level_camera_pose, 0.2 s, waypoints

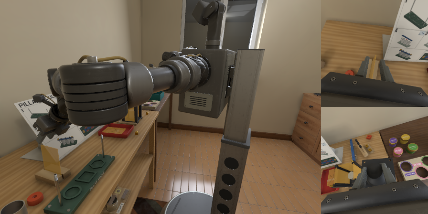R -116 223 1279, -71 68 16, 23 0 97, 41. L -412 294 533, -64 74 19, 33 4 94, 30. Base. Camera 1267, 1 30 95, 100 -2 0
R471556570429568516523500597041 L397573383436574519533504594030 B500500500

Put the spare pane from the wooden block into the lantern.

R471556570429568516523500597001 L397577384436574519533504594018
